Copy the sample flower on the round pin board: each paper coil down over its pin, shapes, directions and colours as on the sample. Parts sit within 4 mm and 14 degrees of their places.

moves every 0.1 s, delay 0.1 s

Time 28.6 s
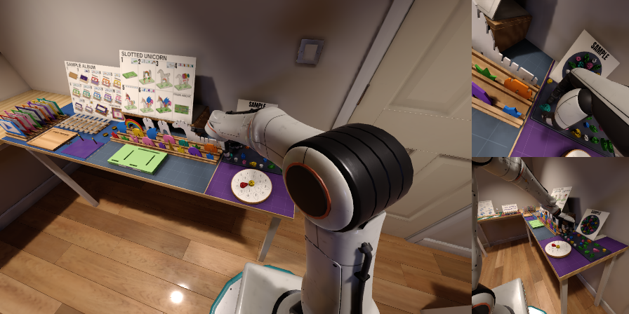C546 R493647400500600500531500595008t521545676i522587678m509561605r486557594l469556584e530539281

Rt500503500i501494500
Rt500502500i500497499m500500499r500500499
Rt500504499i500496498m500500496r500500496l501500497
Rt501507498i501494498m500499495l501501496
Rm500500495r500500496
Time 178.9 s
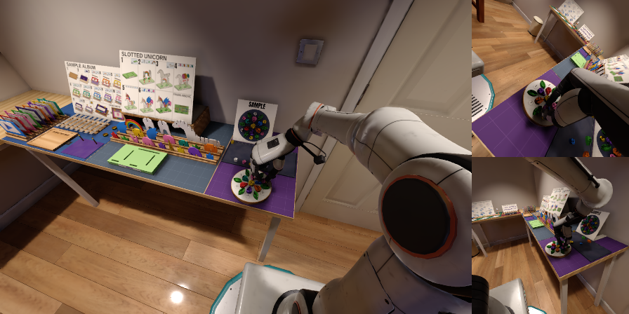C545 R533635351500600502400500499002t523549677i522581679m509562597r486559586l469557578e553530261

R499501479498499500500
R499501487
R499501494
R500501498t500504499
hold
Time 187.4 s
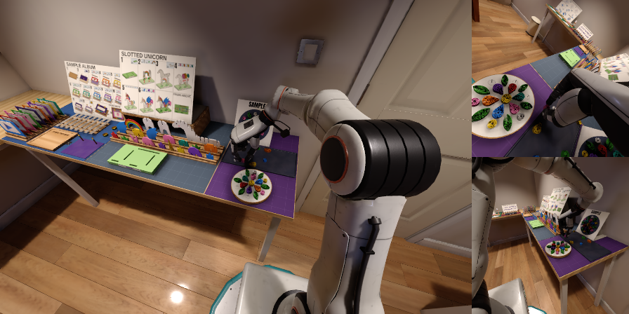C545 R514635379500600500400500501001t522550676i523584678m509562597r486558586l469557578e550537285

R495499469500512500500
R497500476500510500500
R498500484500507500500
R499501490500504500500
R499501495
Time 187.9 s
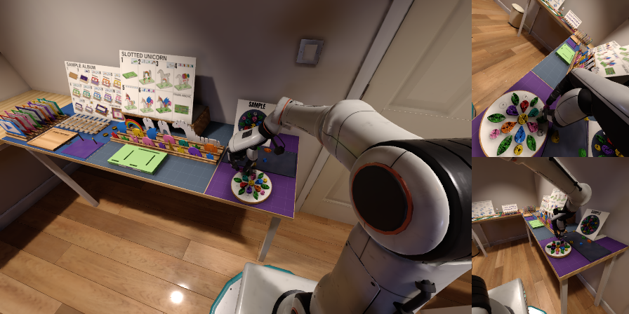C545 R512636368500600500402500518001t522550676i523584678m509562597r486558586l469557578e550532271

hold
hold
R501499499t499503499i500495498r499501499
hold
hold
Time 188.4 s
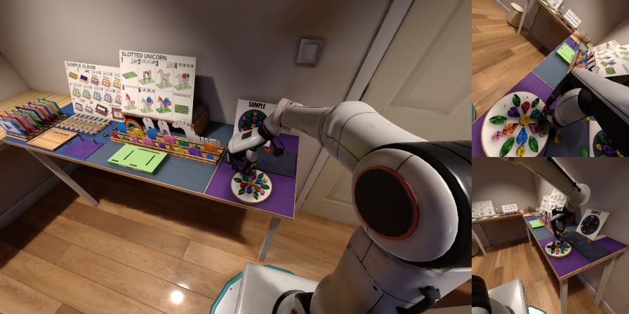C545 R512636367500600500402500518002t521550676i522583678m509562597r486558586l469557578e550532270

hold
hold
hold
R501500498500497501500
R501500497500495501500
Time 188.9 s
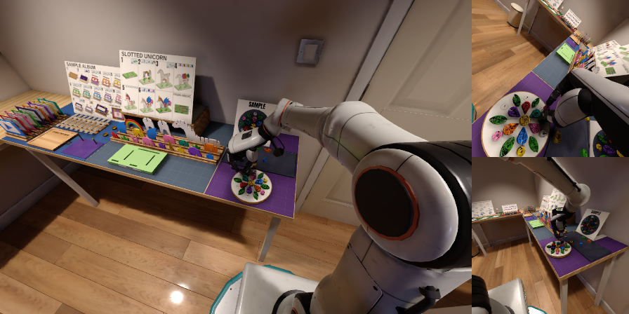C545 R512636367500600500401500516002t521549676i522583678m509562597r486558586l469557578e550532271

R501502497
R501503499500499500500i500498500
R501504499t500501500i500499500
Rt500499500i500500499
R501501499t500498500i500501499
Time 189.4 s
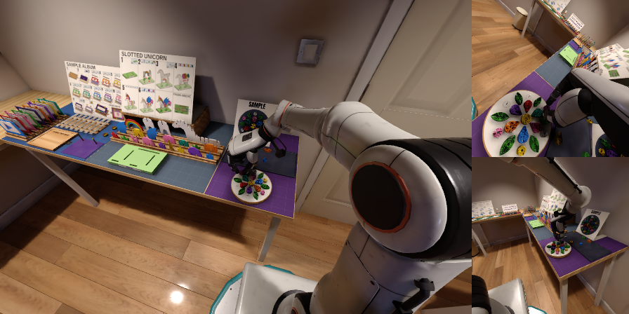C545 R512638366500600500401500513003t520549677i522583678m509562597r486558586l469557578e550533272

Rt500498500i500502500
Rt500498500i499503501
hold
Rt501498500i500502500m500500503r500500503l500500502
Ri500502500l501498504
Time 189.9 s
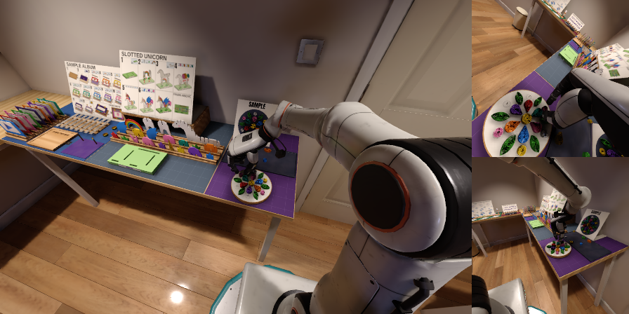C545 R512638366500600500401500513007t520546677i522586678m509562598r486558586l469557578e550533272

Rm500500503r500501504l501499505
R501497499m500500503r500500503l501499504
R501495499t500498500i499503500m500500503r500500503
R501494499t500497500i499503500m500500503
R500495500m500500503r500499502l500500501
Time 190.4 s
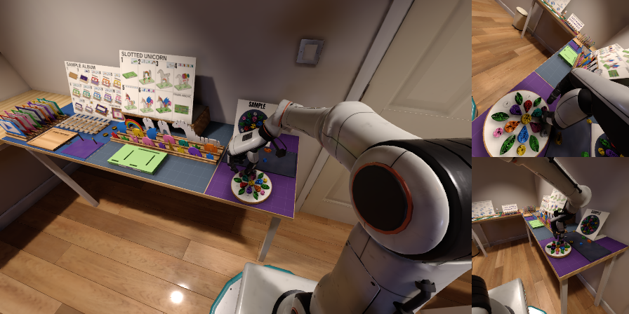C545 R512636366500600500401500513011t521543677i522589678m509562603r486558592l470555584e550532271

R499495505t501493500i500507500
R498496511500501500500t501491500i500509500
R496497519500503500500t500493500
R494498528500504500500
R492499535500505500500
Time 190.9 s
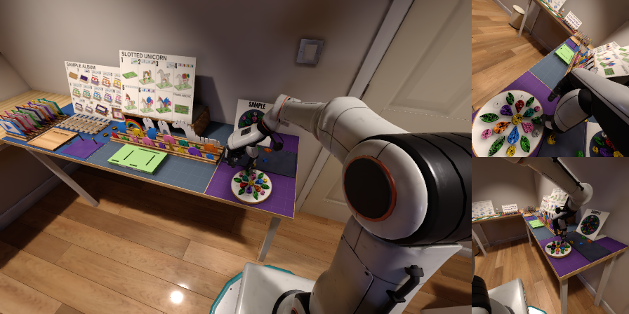C545 R510635375500600499401500517025t521534677i522599678m509562605r486557593l469555585e550534278

R492500538501505500500
R493502534501504500500
R495505527501504500500
R497508518
R498509510502502501500
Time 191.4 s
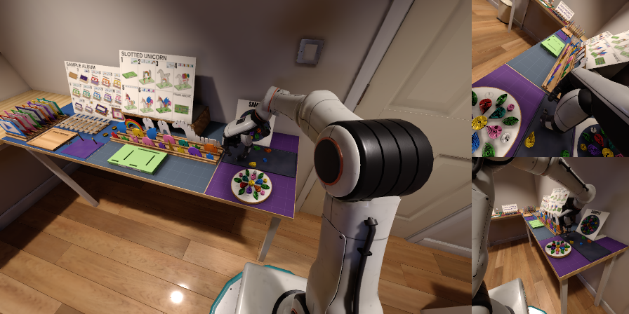C545 R506637391501600498403501524025t521534677i522599678m509562605r486557593l469555585e548540291

R499507504
R500504500
hold
R501499499
hold
hold
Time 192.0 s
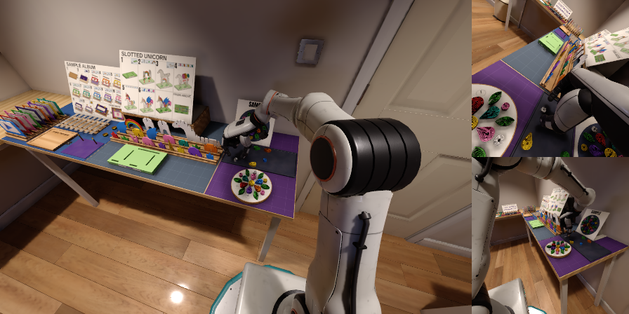C545 R506640393500600500403500525025t521534677i522599678m509562605r486557593l469555585e548541292

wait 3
R501499499t500506500i500495500
R502501499
R502503499t500506500i499495500
R501505499t500505500i500495500
R500508499t500503499i500496499m500500499r500500499l501500499
R500509499t500501500i500498500m499500500r500500501l501500500
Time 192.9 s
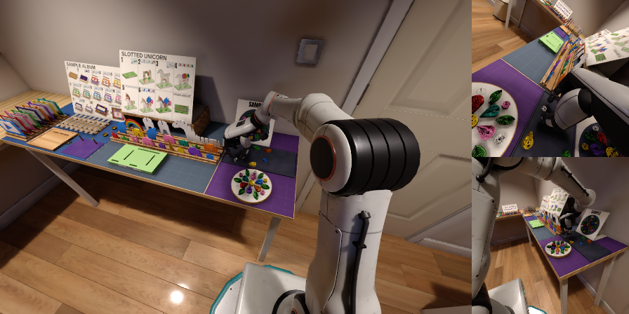C545 R506642393500600500403500525014t521542677i522592678m509562605r486557593l469555585e548541293

R501507499t500501500i500498500r500499500
R501503499t500502500i500497500m500500497r500500497l500501498
R501501499t500501500i500498500m500500501r500500501l500501500
Ri500501500r500500501l500500501
Rt500499500m500500502r500500502
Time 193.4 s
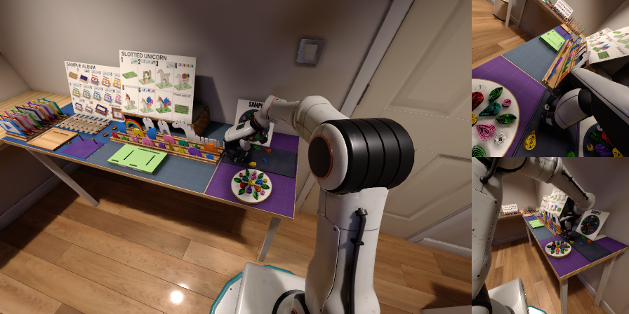C545 R506645393500600500403500525010t522544676i522589678m509562604r486557593l470556584e548542294

Rt500504500i500495500
Ri500495500
Ri500495500
Rt499504500i500495500
Ri500495500
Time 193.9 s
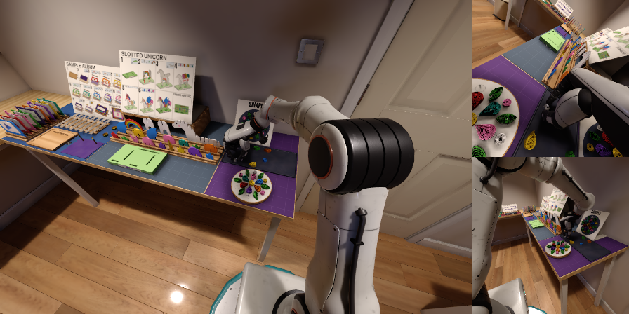C545 R506645393500600500403500525005t522547676i522585678m509562606r486557594l469556585e548542294

Rt500504500i501494500
Rt501502499i501497499m500500499r500500499l501500499
Rt501503499i501497498m500500496r500501496l501500497
Rm500499495r500500496l501500496
Rt500506499i500495499m500500495r500500496l500500496
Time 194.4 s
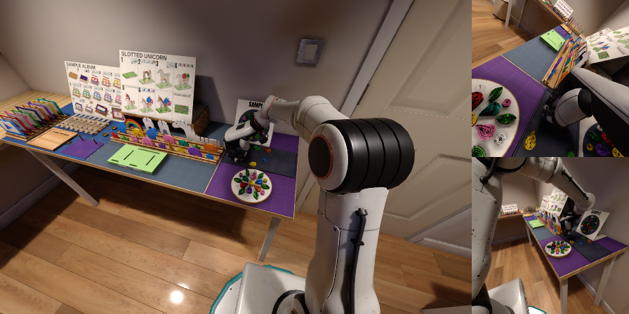C545 R506645393500600500403500525002t522548677i523582678m509562603r486558591l470556583e548542294

Rm500500496r500501496l500501497
hold
hold
R500497499
R500494499
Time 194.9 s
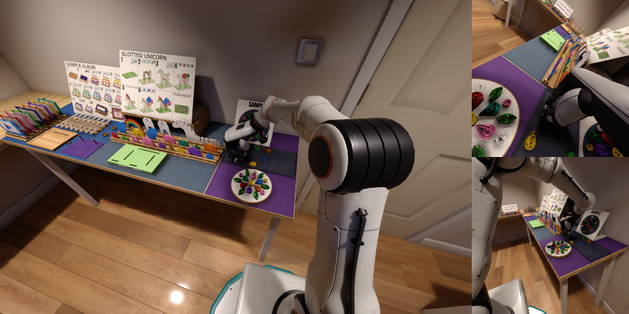C545 R506645393500600500403500525001t521549677i522582679m509562598r486558587l470557579e548542294

R501488498t501504499m500500499l500500499
R501483497
R501481493500501500500
R501482486500503500500
R501486475500505500500
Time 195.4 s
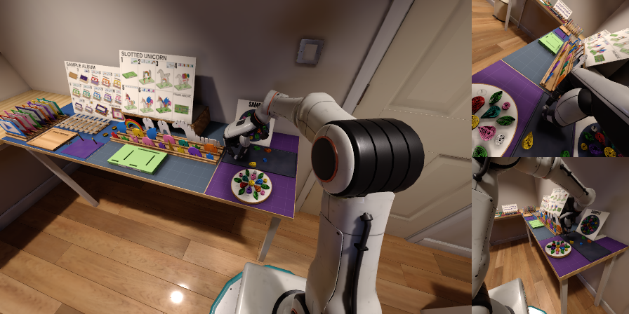C545 R506638391500600500403500526002t521549677i522581679m509562597r486558587l469557578e548539288

R501491467500507500500
R501495458500508500500
R502498453500509500500
R502499452499510500500
R502499452499510500500
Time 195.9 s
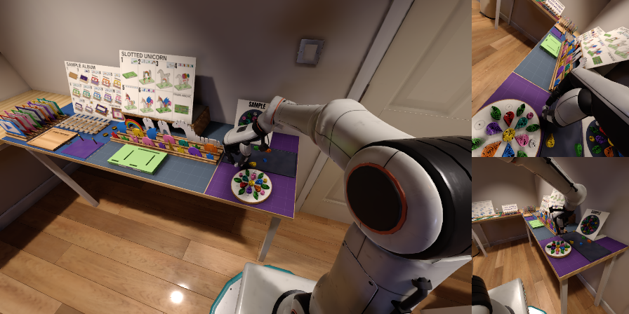C545 R507635371500600501408499540002t522549677i523581678m509562597r486558587l469557578e550531263

R502500460499508500500
R501501467499506500500
R501501478499504499500
R501501487499502499500
R501501494499501500500
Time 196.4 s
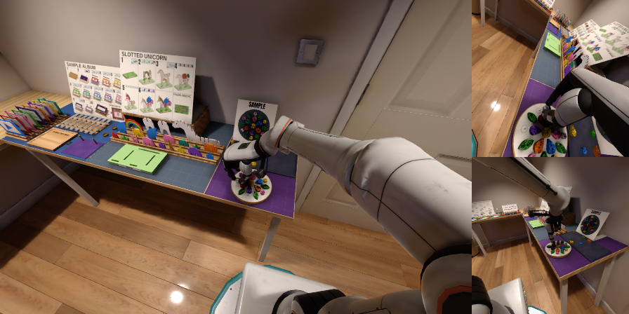C545 R507635354500600501414500552002t522549677i523581678m509562597r486558587l469557578e552530246

hold
hold
hold
hold
hold
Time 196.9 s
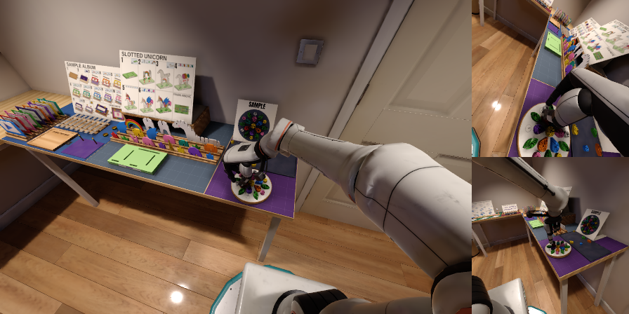C545 R508636353500600500415500552002t522549677i523581678m509562597r486558587l469557578e552530246

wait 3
R500500500
R500501500
R500502500
R501503499t501504499i501497499
R501504499t500501500i500499500
R501503499t500499500i500501500
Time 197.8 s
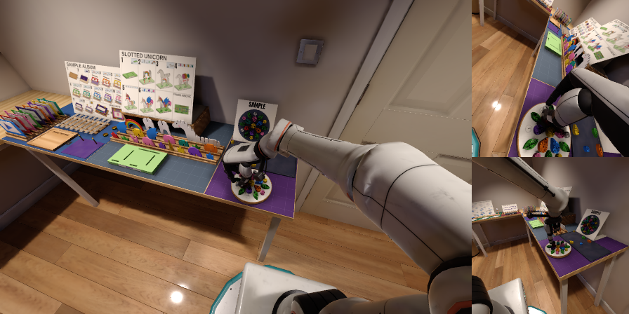C545 R507637353500600500415500552002t522549677i523581679m509562597r486558587l469557578e552530247

Rt500499500i500501500
R500500500t500498500i500502500
Rt500498500i499503500
Rt500496500i499506500m500500501r500500501l500500501
R501499499t500498500m500500503r500500503l500500502
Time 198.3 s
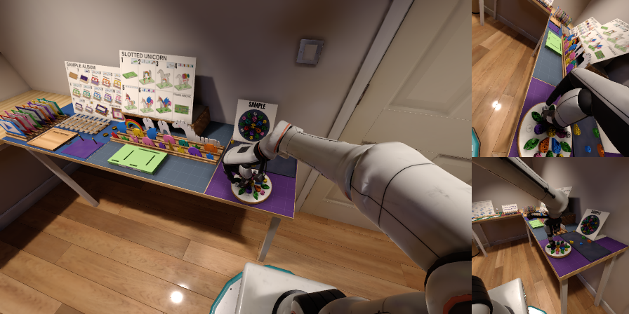C545 R507638353500600500415500552006t521546677i522584679m509562597r486558587l469557578e552530247

Rl500500502
Rm500500503r500500503l501500502
R501498499m500500503r500500503l501500502
R501496499m499500503l500500502
R501494499t500498499i499502499m499500503r500499502l500500502
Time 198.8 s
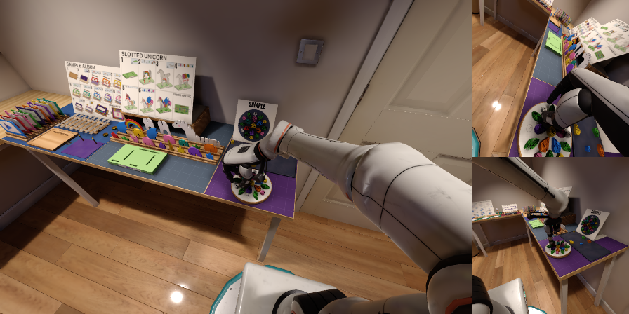C545 R507637353500600500415500552010t521544677i522589679m509562603r486558592l469557582e552530246

R501494501t500499499i500501499m500500503r500499502
R501495506500499500500t500494500i499506500l501499501
R500497513500498500500t500491500i499510500l501499501
R498498523500497500500l501499501
R497498533500496500500i500505500
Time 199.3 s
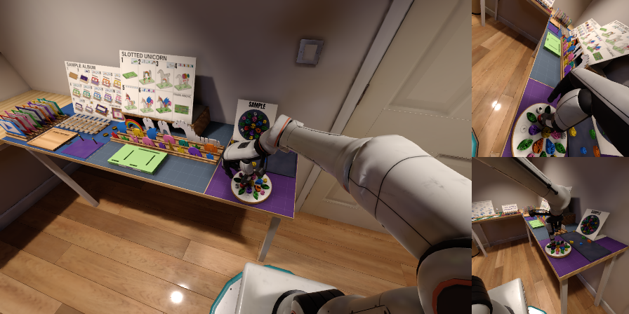C545 R507635358500600500413500550023t521535676i521598678m509562606r486557593l470556584e551530252

R497499541500495500500
R497499546500495500500
R497499547501495500500
R497499548501495501500
R497499548501495501500
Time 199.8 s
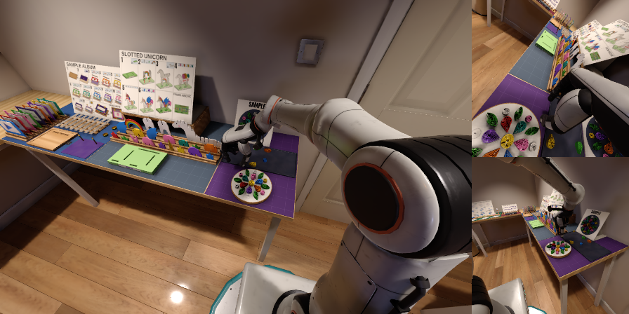C545 R505635383500600499409501541025t521534676i522599678m509562606r486557594l470555584e548534278

R497499548501495501500
R497498548502494500500
R497498547502494500500
R497498547502495501500
R497499546501495501500
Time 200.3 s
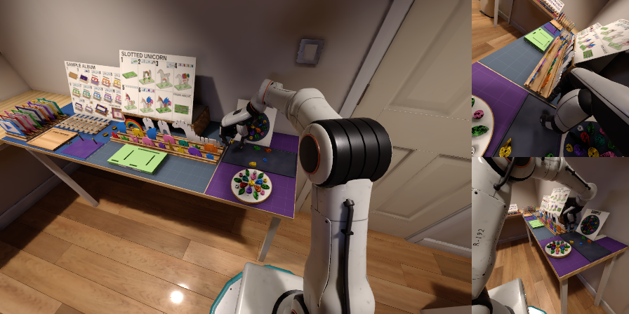C545 R503635409500600499405501531025t521534676i522599678m509562606r486557594l470555584e546549304

R498502539501496501500
R498506531502497500500
R499508521502498500500
R499509512
R500506505501499501500
